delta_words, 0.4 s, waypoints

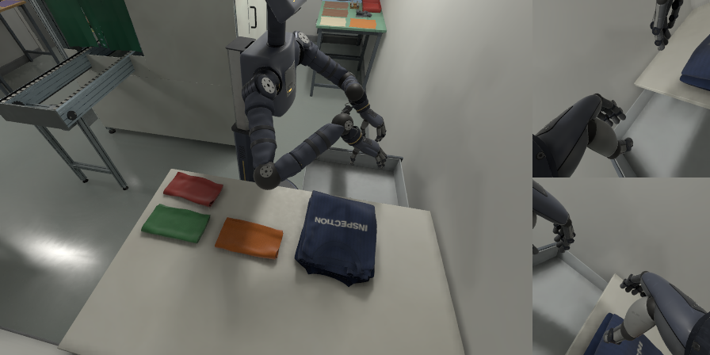R 386 716 708, 13 99 -2, 98 -13 -13, 85, tips 15 -3 124, 21 96 125, 4 96 125, -12 97 122, -27 95 107. L 465 757 893, 10 99 -11, -78 15 60, 35, tips 15 -22 125, 21 -72 126, 4 -72 125, -13 -73 122, -27 -75 109. Base. Camera 1767, -1 75 66, 100 1 0

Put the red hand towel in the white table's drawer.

R right 0t500500500i500500500m500500500r500500500l500502499 L left 3 up 3 away 1 tipaway 1 close 1t500501500i500500499 B500500500
